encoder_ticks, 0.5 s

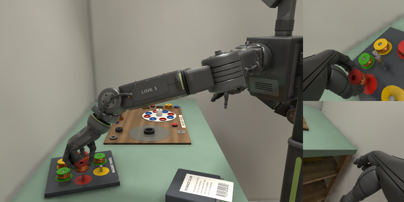R joints -10 12 -7 135 12 -71 23, 430 -146 14, 20 29 -93, 98 -5 20, 81, tips 13 -10 103, 18 89 104, 3 90 105, -11 90 102, -24 88 86. L joints 86 115 -104 74 75 -41 37, 206 795 69, 0 0 -100, -40 -92 0, 28, tips 13 -20 104, 20 -60 105, 5 -61 105, -9 -36 47, -18 -35 43. Torso joints 715. Base. Camera -411 1044 430, 75 -61 -27, -63 -77 -1
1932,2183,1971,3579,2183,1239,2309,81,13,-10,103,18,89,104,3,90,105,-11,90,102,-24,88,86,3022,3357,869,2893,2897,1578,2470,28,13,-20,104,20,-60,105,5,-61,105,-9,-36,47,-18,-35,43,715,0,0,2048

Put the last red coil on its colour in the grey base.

1932,2184,1971,3579,2183,1239,2309,81,13,-10,103,18,89,104,3,90,105,-11,90,102,-24,88,86,3022,3353,849,2891,2892,1596,2483,14,15,-43,97,18,-49,103,5,-48,101,-9,-36,47,-18,-34,44,715,0,0,2048
